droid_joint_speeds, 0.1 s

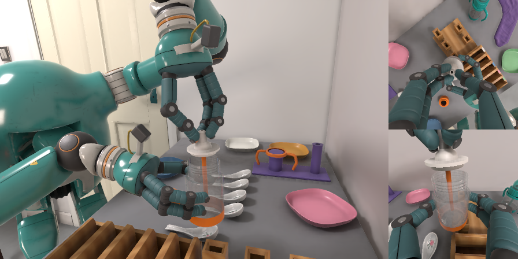R joints 83 21 -50 104 6 -57 139, 589 178 167, 74 62 -25, 65 -76 1, 55, tips 0 -38 145, 12 33 146, -12 34 146. L joints 127 68 -69 94 94 -95 142, 583 182 268, 29 -1 -96, -6 -100 -1, 3, tips 0 11 146, 12 -12 146, -12 -6 146. Torso joints 363. Base. Camera 857 -16 368, -79 55 -28, 58 81 -5

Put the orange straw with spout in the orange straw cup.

[0.00, 0.00, 0.00, 0.00, 0.00, 0.00, 0.00, 0.68, 0.000, 0.000, 0.000, 0.000, 0.000, 0.000, 0.000, 0.000, 0.000, -0.06, -0.02, 0.05, -0.15, 0.12, 0.04, -0.09, 1.00, 0.000, 0.000, 0.000, 0.000, 0.000, 0.000, 0.000, 0.000, 0.000, 0.000, 0.000, 0.000, 0.00]
